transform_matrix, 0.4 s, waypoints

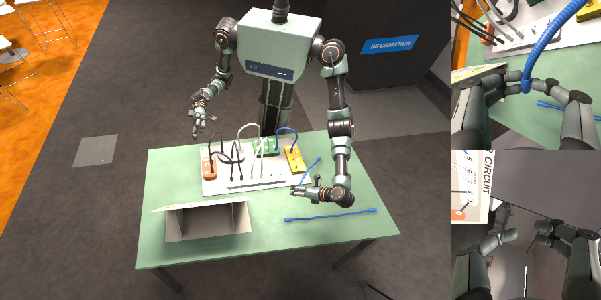R 533 -161 421, 90 44 -1, -17 36 92, 23, tips 0 -20 129, 12 19 131, -12 20 131. L 466 289 163, -19 -71 -68, -47 67 -57, 10, tips 0 14 129, 12 -12 130, -12 -13 131. Base. Camera 1088 278 1188, -54 -30 -78, -44 90 -4
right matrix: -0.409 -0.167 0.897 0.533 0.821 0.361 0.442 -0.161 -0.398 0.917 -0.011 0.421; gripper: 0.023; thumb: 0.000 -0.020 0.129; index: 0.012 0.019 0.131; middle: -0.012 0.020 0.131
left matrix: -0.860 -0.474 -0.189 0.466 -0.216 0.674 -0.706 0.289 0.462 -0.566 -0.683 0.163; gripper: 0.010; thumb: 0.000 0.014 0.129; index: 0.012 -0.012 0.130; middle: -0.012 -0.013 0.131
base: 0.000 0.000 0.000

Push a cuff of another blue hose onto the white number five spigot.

right matrix: -0.409 -0.168 0.897 0.533 0.821 0.361 0.442 -0.161 -0.398 0.917 -0.009 0.421
left matrix: -0.684 -0.675 -0.276 0.428 -0.214 0.548 -0.808 0.231 0.697 -0.494 -0.520 0.165; gripper: 0.000; thumb: 0.000 -0.001 0.120; index: 0.012 0.001 0.123; middle: -0.012 0.001 0.123
